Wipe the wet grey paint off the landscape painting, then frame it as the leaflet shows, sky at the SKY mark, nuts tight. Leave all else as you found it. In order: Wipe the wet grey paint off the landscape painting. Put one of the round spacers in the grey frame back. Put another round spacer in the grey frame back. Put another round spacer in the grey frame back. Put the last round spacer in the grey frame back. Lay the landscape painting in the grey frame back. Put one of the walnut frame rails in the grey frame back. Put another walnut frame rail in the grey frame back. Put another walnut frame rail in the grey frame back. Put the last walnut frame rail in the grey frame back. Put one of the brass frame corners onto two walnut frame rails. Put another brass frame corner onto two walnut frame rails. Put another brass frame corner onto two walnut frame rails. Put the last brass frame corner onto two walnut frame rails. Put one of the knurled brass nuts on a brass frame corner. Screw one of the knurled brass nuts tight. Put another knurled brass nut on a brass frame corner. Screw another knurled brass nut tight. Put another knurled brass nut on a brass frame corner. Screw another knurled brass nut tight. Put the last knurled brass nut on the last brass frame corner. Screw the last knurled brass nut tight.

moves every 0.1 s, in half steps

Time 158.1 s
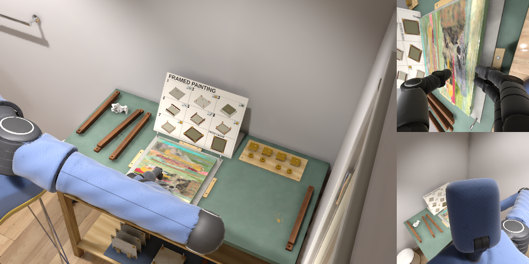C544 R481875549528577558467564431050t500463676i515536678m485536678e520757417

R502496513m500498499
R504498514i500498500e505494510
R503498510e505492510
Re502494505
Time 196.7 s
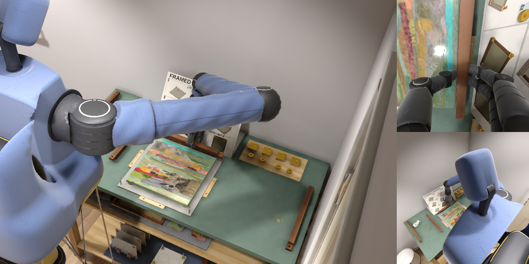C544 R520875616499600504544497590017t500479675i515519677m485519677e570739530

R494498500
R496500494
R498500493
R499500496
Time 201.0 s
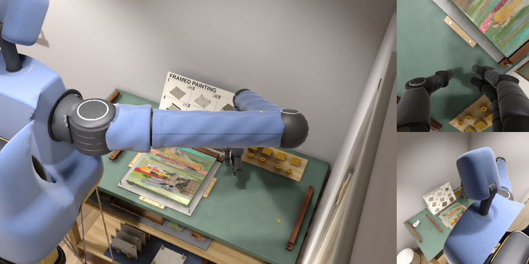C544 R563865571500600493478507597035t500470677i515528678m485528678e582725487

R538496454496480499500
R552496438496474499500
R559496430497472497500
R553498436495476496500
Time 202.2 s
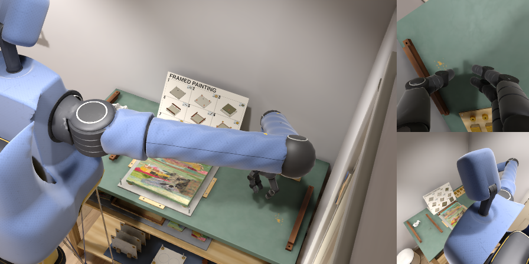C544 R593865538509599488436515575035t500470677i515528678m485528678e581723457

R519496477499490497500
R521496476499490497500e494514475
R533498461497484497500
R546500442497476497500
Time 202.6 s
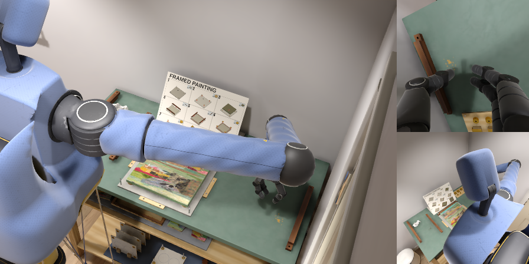C544 R600866531512599487429517568035t500470677i515528678m485528678e580724451

R558498432499472496500
R560500426498470495500
R556502431498472495500
R548502443498476495500
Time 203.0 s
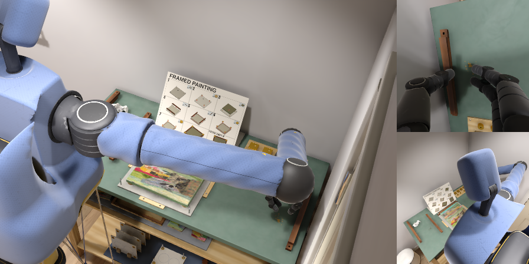C544 R613866517517598489417520552035t500470677i515528678m485528678e577725438

R538500452499482496500
R530500464499486496500
R523498472499488496500
R512498483499492497500
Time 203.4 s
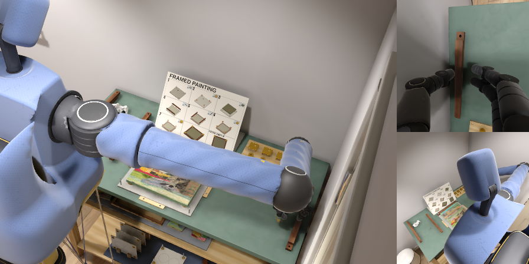C544 R619867510520598490412522543035t500470677i515528678m485528678e574725431

R503496491
hold
hold
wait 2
R509504516
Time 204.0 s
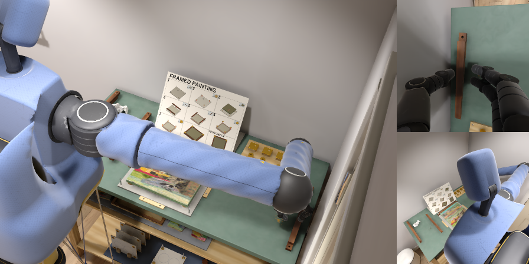C544 R620867509520597490412522543035t500470677i515528678m485528678e574725430

R522512533
R535518551e526496577
R543522558499500497500e524500587
R544520562e522506588
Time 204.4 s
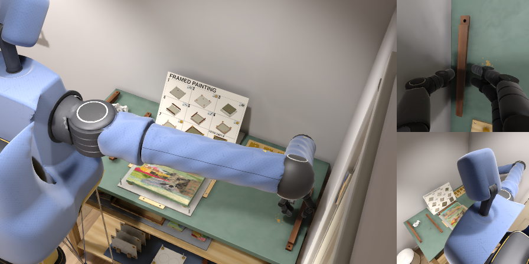C544 R627871519520597490412523543035t500470677i515528678m485528678e578725443

R536522553e516514576
R531516545e510522561
R526512535
R518514526501500498500
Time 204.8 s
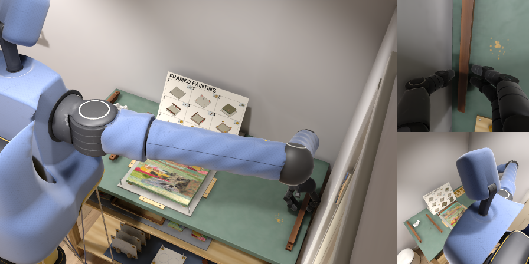C544 R634876529520597489412523542035t500470677i515528678m485528678e580728456

R514516520
R507522509
R504526501501500498500
R500526500
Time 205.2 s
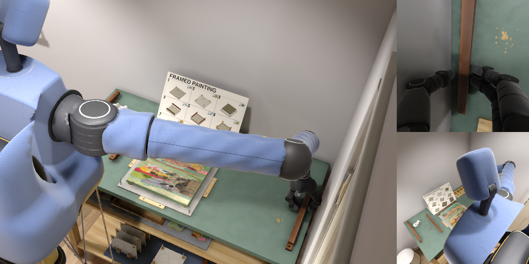C544 R637881532521597490413524543035t500470677i515528678m485528678e581731462

R499522497
hold
R498500499
Rt500505499i500497500m500497500
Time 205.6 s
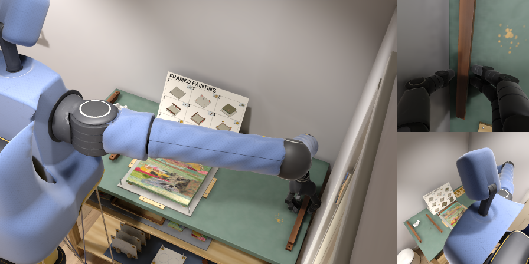C544 R637884532521597490413524543035t500470677i515528678m485527678e581732463

Rt500506499i500496500m500496500
Rm500496500
Rt500504500i500496500m500496500
Rt500499500i500501500m500501500
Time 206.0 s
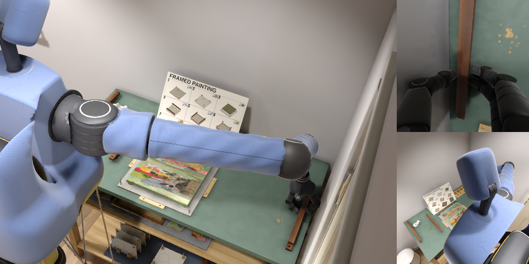C544 R637884532521597490413524543025t500476676i515524678m485523678e581732463

Rt500504499i500497499m500497499
Rt500509497i500494498m500493498
Rt500515495i500488497m500488497
R494496498i500489497m500488496
R489496502
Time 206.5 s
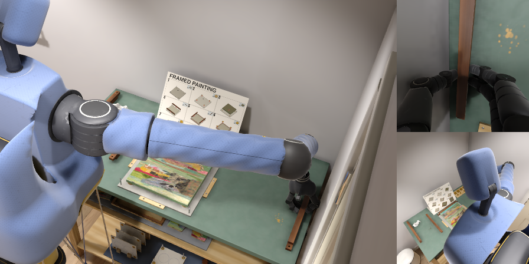C544 R637884532521597490413524543020t500479675i515522677m485522678e581732463

R480496508t500510497i500491498m500490497
R475496510t500509497i500492498m500491497
R473496510t500508498i500493498m500492498
R476496508t500508498i500494498m500493498
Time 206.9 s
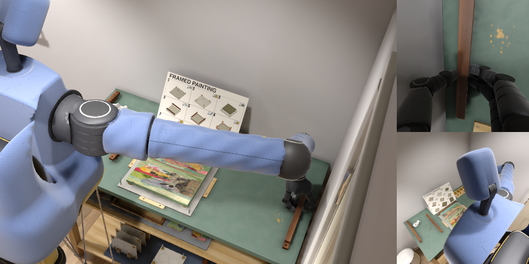C544 R633884533522597490413524542020t500479676i515521678m485521677e581732463

R480496510t500505498i500496498m500495498
R487496506t500502499i500498499m500498499
Rt500499500i500501500m500501500
Rt500498500i500502500m500502500
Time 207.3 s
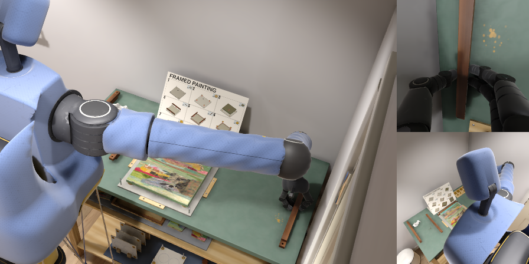C544 R631884535522597490413524543022t500478676i515522677m485522678e581732463

Rt500497500i500504500m500504500
Rt500497499i500504500m500504500
hold
Rt500498500i500502500
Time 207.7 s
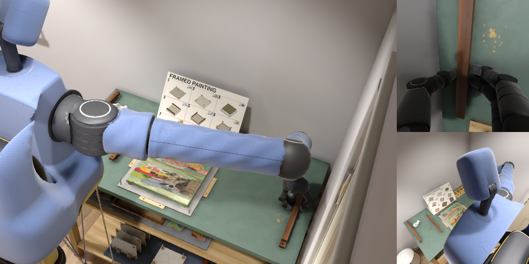C544 R631884535521597490413524543029t500474675i515526678m485526678e581732464

Rt500498501
R499496497506500508500t500498501m500501500
R501494498508500518500t500498501
R501494496511500523500i500501500
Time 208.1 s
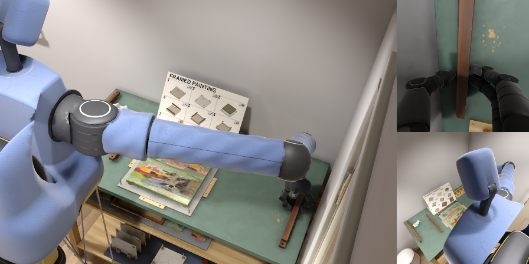C544 R631884535514599494411515543032t500472676i515527678m485527678e581732462

R501494498513500524500e501498504
R501494496510500520500
R501492498507500515500
hold
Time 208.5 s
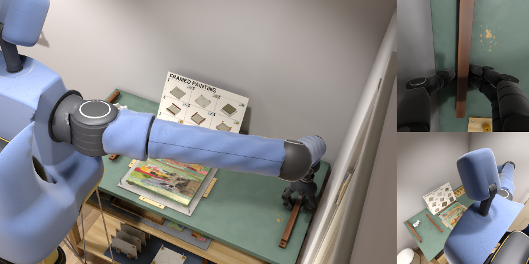C544 R631884534500600500410501544033t500471677i515528678m485527678e581732462

R496496499503500503500
hold
Rt500504500i500497500m500497500
Rt500510500i500490500m500490500
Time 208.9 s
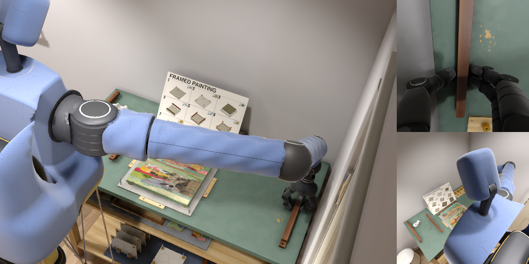C544 R631884535500600501410499544030t500473677i515526678m485526678e581732461

Rt500506498i500497499m500496499
Rt500502500i500499500m500499500
Rt500502500i500499500m500499500
Rt500511497i500492498m500492498
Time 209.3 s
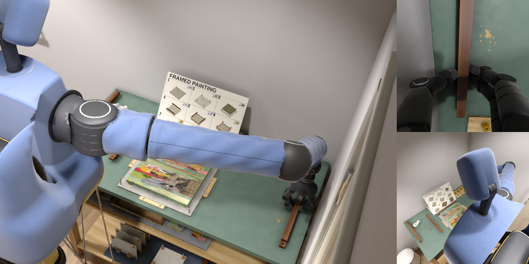C544 R631884535500600501410499544022t500478677i515522678m485522678e581732461

Rt500519493i500486496m500485496
Rt500522490i500483494m500482494
Rt500520491m500483494
hold
Rt500519492i500485495m500484494
Rt500518492
Ri500486495
Rt500518493m500485495
hold
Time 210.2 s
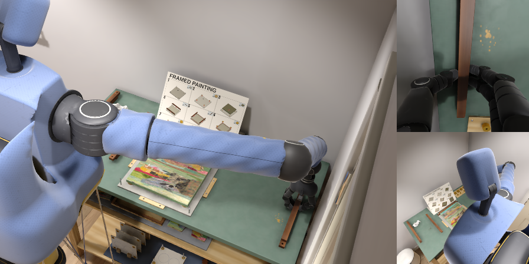C544 R631884535500600501410499544018t500480676i515521677m485521678e581732461

hold
hold
hold
R496474499t500517493i500487496m500486495
R496454499
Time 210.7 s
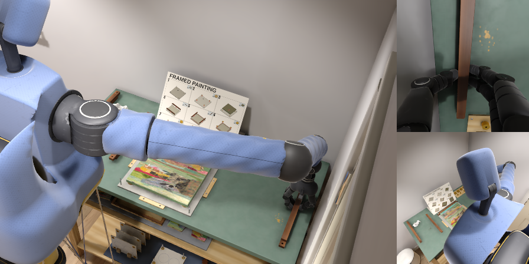C544 R631881535500600501410499544018t500480676i515521678m485521678e581731460

R490444499500498500500
R479444499498494499500t500516493
R461444501498488499500
R442450503500480500500
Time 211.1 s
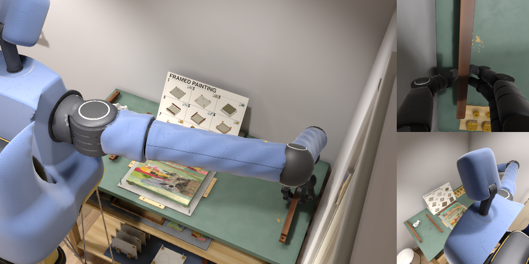C544 R626870535501600500407500538018t500480676i515521678m485521678e580727454

R411460505500470500500
R388470505499464502500
R387480507499464502500
R402488506499468502500
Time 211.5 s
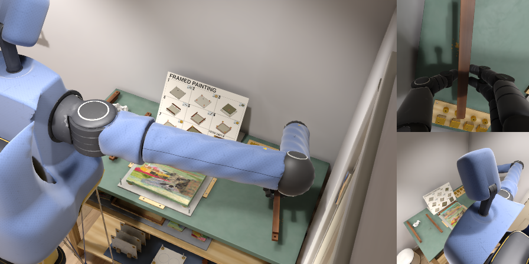C544 R607865536501600501401501517018t500480676i515521678m485521678e578726444

R428494504499476502500
R450496503499484502500
R449496501499484502500e502496505
R435496503499478502500
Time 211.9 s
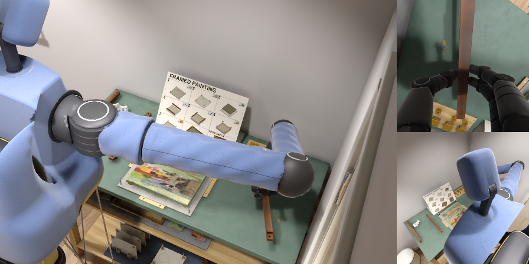C544 R593865536500600500400500500018t500480676i515521678m485521678e578725443

R416494504499474502500
R408496503500470500500
R422496504500476500500
R444496501499482502500
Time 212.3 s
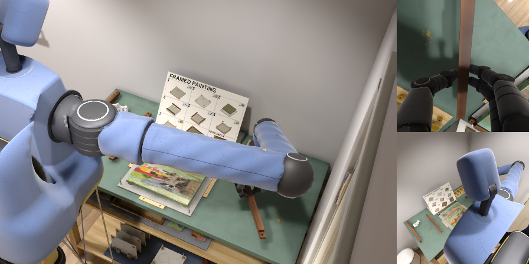C544 R577865537501600500402501482018t500480676i515521678m485521678e578726443

R451498502499484502500
R442498503499480502500
R422496504500474500500
R407494505500470500500e505500515
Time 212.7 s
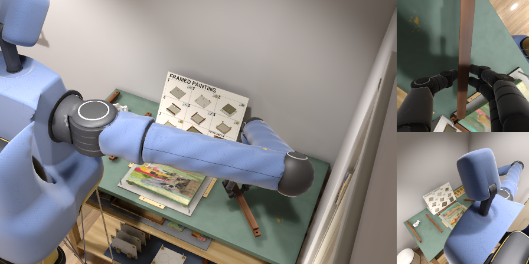C544 R563865538500600500406500466018t500480676i515521678m485521678e578726444

R416496504500474500500e505498521
R437496503499480502500
R449498501499484502500
R448496503500484500500
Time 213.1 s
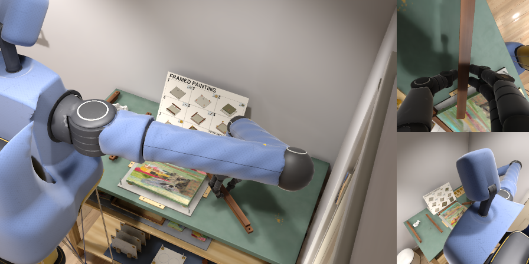C544 R550865538500600500412500453018t500480676i515521678m485521678e579726449

R431496503500478500500
R418496505499474502500
R422496504499474502500
R437496503500480500500
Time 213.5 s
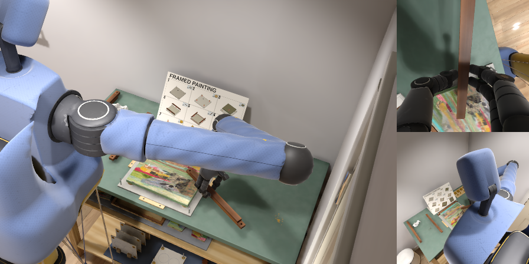C544 R535865539500600500422500438018t500480676i515521678m485521678e580728455

R455496501500486500500e503500520
R464496500500488500500e503498516
R460496500500486500500e503504516
R444498501500484500500t500515494i500486495e505506527
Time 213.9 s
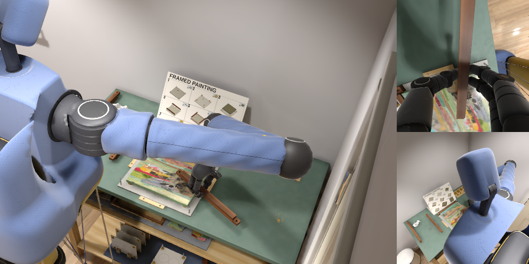C544 R527865539500600500428500430018t500480676i515521678m485521678e581728460

R424502505500476500500e505510553
R406502507500470500500e505514570
R404506506500470500500e503518575
R413506505500472500500
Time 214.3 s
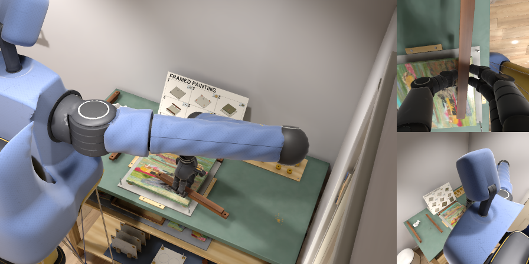C544 R509867541500600500444501417018t500480676i515521678m485521678e582731476

R429506502499476502500
R441506500499480502500
R453504500500486500500
R466502501500490500500
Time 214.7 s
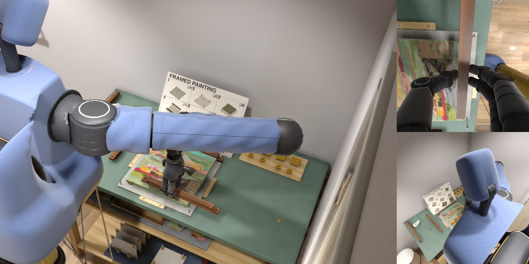C544 R498869541500600500455500411018t500480676i515521678m485521678e581735489

R482498502
R492496499500498500500
R496496499
hold
hold
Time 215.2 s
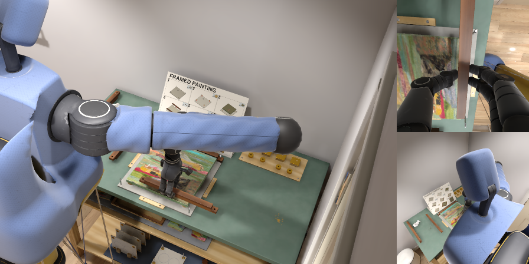C544 R497869541500600500457500410018t500480676i515521678m485521678e580736491

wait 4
R498498499
hold
hold
hold
R480498503
R459498509e493504549
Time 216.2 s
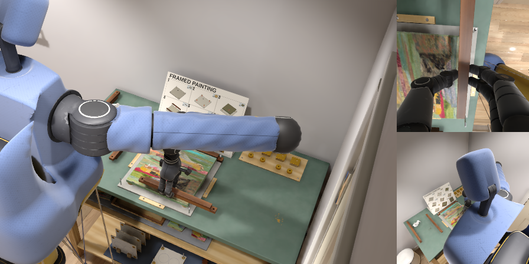C544 R494869542500600500456500410018t500480676i515521678m485521678e580737493

R440500515498500499500
R433500516496500499500
R431500516496502499500
R436500513
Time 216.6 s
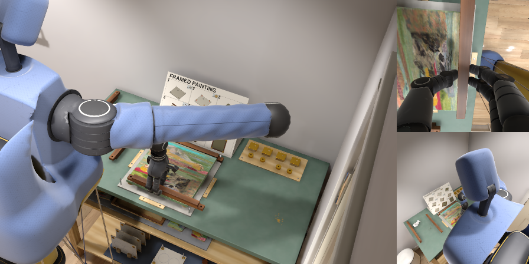C544 R481870545500600498456499410018t500480676i515521678m485521678e576740513

R445500510498500499500
R454498509498498499500
R464498506
R471502504e487504531
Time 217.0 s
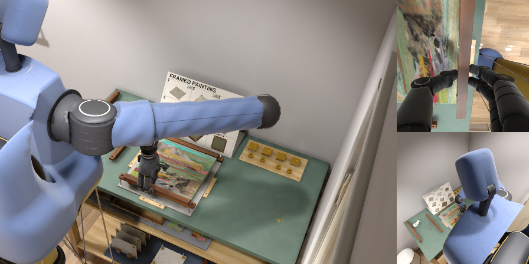C544 R473870546500600498456498410018t500480676i515521678m485521678e570744527

R480506503e491504518
R489508502
R496506501
hold
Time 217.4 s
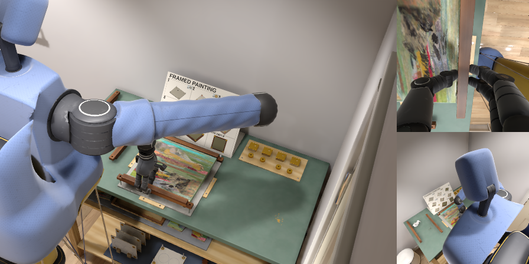C544 R471872547500600497456498410018t500480676i515520678m485521678e569745531

R498500499
R499502497
R498502495
R496502494
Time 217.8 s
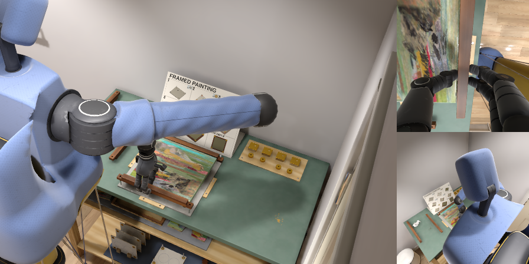C544 R471872547500600498456498410018t500480676i515520677m485520677e569745530

R497504497
R498504499
R497502503
R496498505
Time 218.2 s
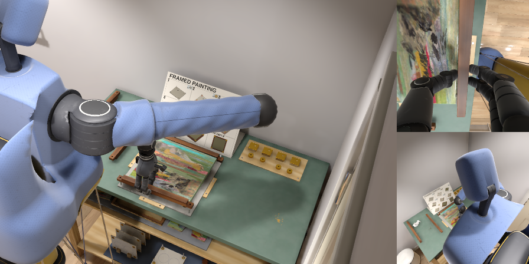C544 R471873547500600497456498410018t500480676i515520677m485521678e568746531

R497498501
R497500497
R496500492500502500500
R496500492
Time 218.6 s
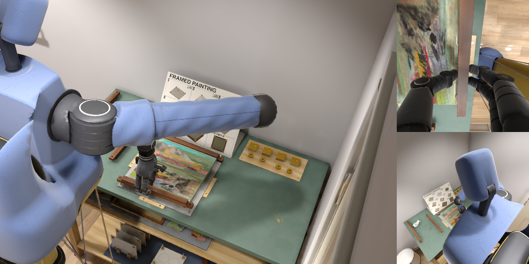C544 R471873547500600497456498410018t500480676i515520677m485521678e568747531

R497498497
R497498501
hold
R497498501
hold
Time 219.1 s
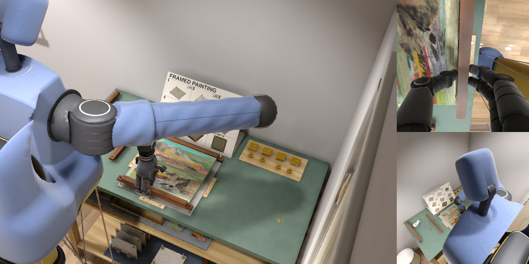C544 R471874547500600497456498410018t500480676i515520678m485521677e568747530

hold
hold
R497500501
R497504501
R499506502
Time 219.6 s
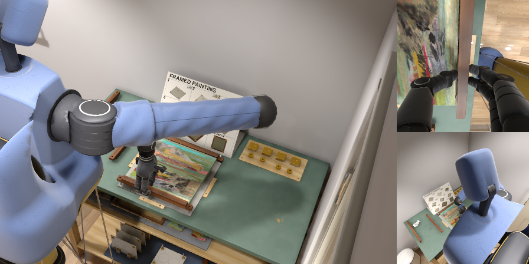C544 R471874547500600497456497410018t500480676i515520678m485521677e568747530

R499504502
R497502501
R496502501
R496502499
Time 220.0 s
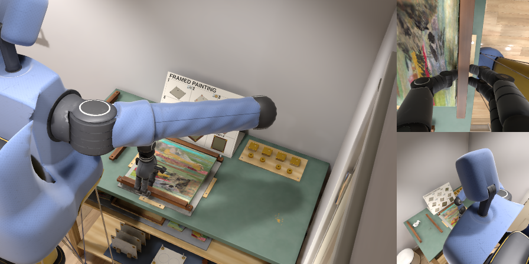C544 R471875547500600497456497410018t500480676i515520678m485521677e568748530

R499502497
R501504498
R502506501i500486494
R500506500
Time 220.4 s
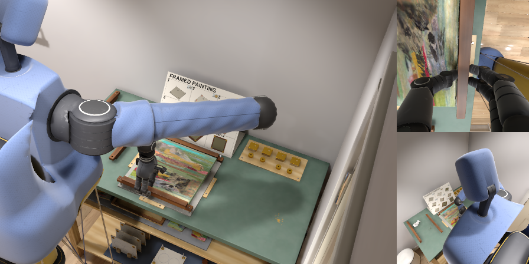C544 R471876547500600497456497410018t500480676i515520677m485521677e568748530

R498508499
hold
R496500499
R494500498
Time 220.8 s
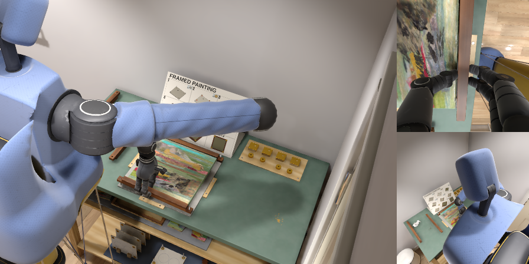C544 R471877547500600497456498410018t500480676i515520677m485520677e568749529

hold
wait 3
R496496499
R498494499499500497500
R497492501498500495500
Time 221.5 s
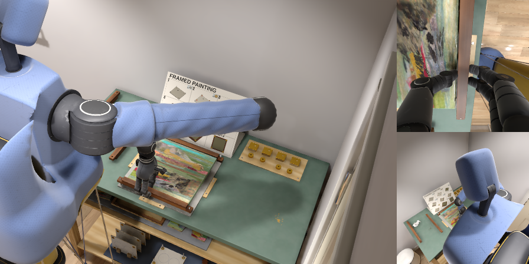C544 R471877547501600497456498410018t500480676i515520677m485520677e568749530

R497492503
R499494504
R501496504
R499498504
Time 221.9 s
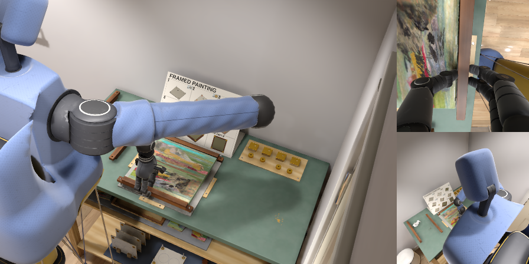C544 R471876547502600496456497410018t500480676i515520677m485521677e567749532

R496498501
R493498495t500516494i500485494m500486495
hold
R497500497499500497500
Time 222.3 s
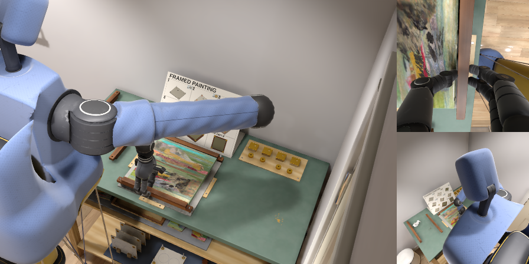C544 R471876547502600496456498410018t500480676i515520677m485520677e567749533

R502500501
R503498503
R503496503
R500498500
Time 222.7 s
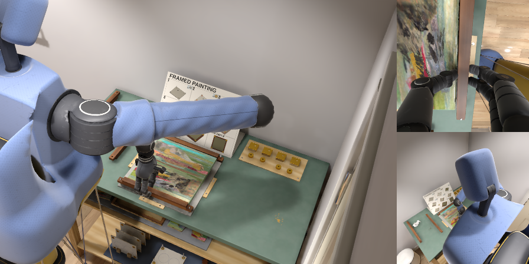C544 R471877547503600496456497410018t500480676i515520677m485521677e567749533

R496498499
R495498496
R493498495
R494498498
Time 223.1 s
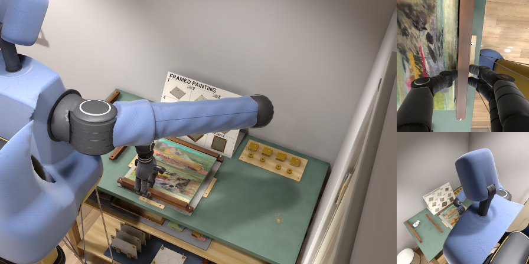C544 R471877547503600496456497410018t500480676i515520677m485520677e566750533

R495498502
R497498501
hold
R498498499499500497500
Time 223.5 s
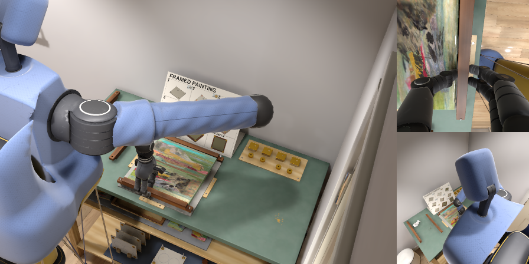C544 R471877547503600496456498410018t500480676i515520677m485520677e566750534

R497498497499500496500
hold
hold
hold
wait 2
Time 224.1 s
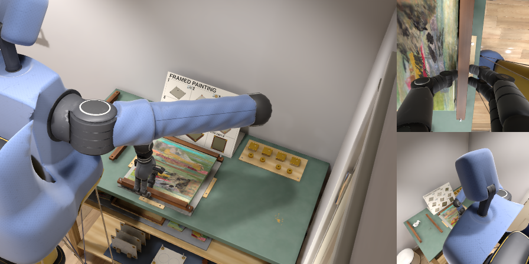C544 R471877547504600496456498410018t500480676i515520677m485520677e565750536

hold
R496496499
R494496498
R496498501499500502500
R497498503
